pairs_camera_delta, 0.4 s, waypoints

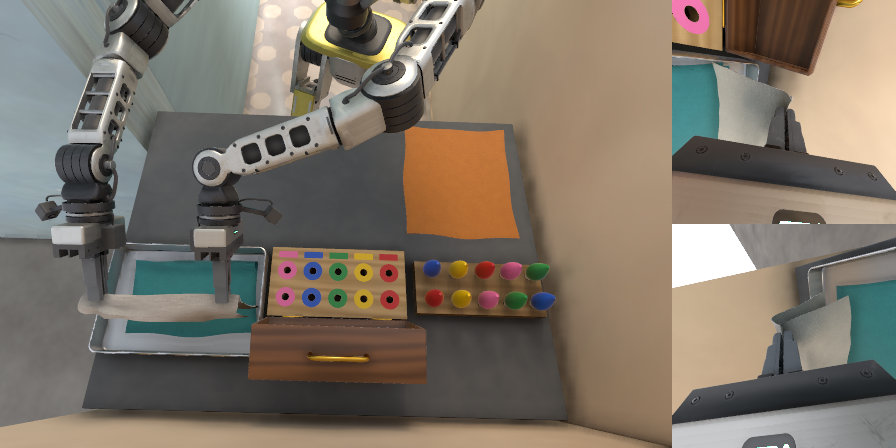R -394 113 597, -2 99 17, -2 -17 99, 2. L -188 117 600, -2 99 17, 2 17 -99, 2. Base. Camera 1561, 2 -37 -93

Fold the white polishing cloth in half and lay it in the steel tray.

R: position x=-24 y=-20 z=+7 rotation rx=-0.2 ry=+0.8 rz=+2.3 grip=-1 | L: position x=-24 y=-13 z=+5 rotation rx=-0.4 ry=+0.9 rz=+2.1 grip=-1 | base forward=+4 left=+0 turn_left=+2.5
